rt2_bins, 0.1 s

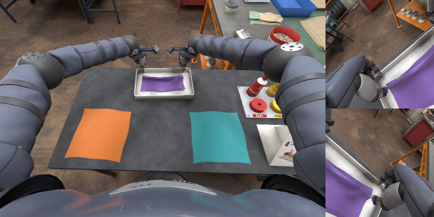R 703 -106 938, -10 0 -99, 98 15 -10, 18, tips 15 24 124, 15 70 126, 6 44 74, -10 41 65, -21 39 59. L 697 104 937, -10 0 -99, -99 9 10, 18, tips 15 -24 124, 15 -70 125, 6 -44 74, -10 -40 66, -21 -39 60. Base. Head 0 60. Camera 117 0 1504, 50 0 -87, 0 -100 0

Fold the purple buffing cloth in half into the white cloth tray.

0 128 128 128 128 128 128 208 128 128 128 128 128 128 128 128 128 128 128 128 128 128 128 128 128 128 128 128 128 206 128 128 128 128 128 128 128 128 128 128 128 128 128 128 128 128 128 128 128 128
